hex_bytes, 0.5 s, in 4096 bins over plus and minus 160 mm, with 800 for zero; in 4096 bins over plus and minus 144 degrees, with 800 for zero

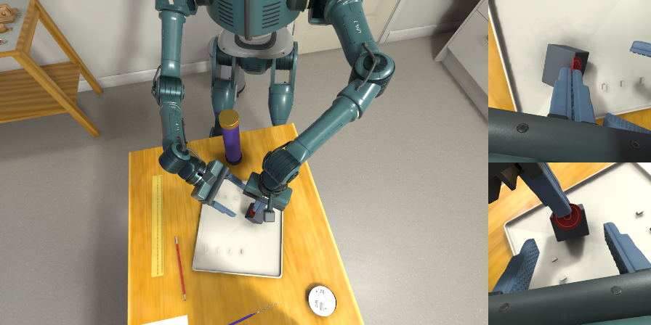R -35 690 233, 72 61 -32, -41 0 -91, 74. L 23 702 214, -23 96 -14, -91 -16 39, 0. Base. Camera 778, -2 89 45, 100 2 0

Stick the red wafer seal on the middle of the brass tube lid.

80080080080080080053A8097A08007FE7FC7FFFFF800800800
